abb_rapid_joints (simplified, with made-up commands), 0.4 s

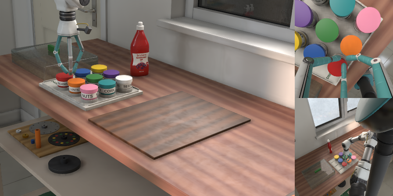R joints 32 130 -80 101 -57 49 4, 157 -670 1025, 0 0 -100, -75 67 0, 16, tips 0 -16 199, 12 7 198, -12 7 198. Torso joints 458. Base. Camera -1518 -1102 1603, 93 7 -37, 9 -100 2
MoveAbsJ [31.7,129.5,-79.9,101.2,-56.6,49.1,4.3], v10, fine, tool0;
g_MoveTo 15.5;
Set_thumb [0.0,-15.5,198.6];
Set_index [11.8,6.5,198.4];
Set_middle [-11.7,6.8,198.4];
Set_torso [458.2];
Set_base [0.0,0.0,0.0];

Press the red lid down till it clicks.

MoveAbsJ [28.9,126.5,-76.3,104.1,-60.3,46.8,12.1], v150, fine, tool0;
g_MoveTo 23.8;
Set_thumb [0.0,-18.6,199.5];
Set_index [15.7,9.1,199.7];
Set_middle [-15.6,9.3,199.7];
Set_base [-0.1,1.1,0.0];
